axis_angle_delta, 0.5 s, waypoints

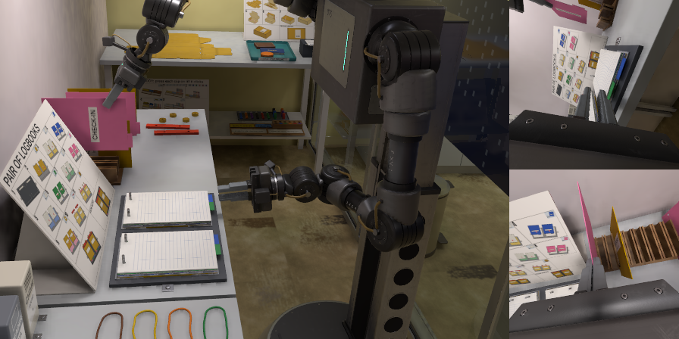R 685 -126 1088, 57 -4 -82, -8 -100 0, 1. L 411 70 910, 99 -6 -10, -10 1 -100, 14. Base. Camera 613 1293 1616, -20 -87 -46, -98 20 5

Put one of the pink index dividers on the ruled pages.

right position: -1.9 0.8 8.5; rotation: -0.69 -0.19 0.70 0.1; gripper: 0.0
left position: 0.7 -2.1 6.3; rotation: -0.99 0.13 -0.05 12.8
base: 0.0 0.0 0.0
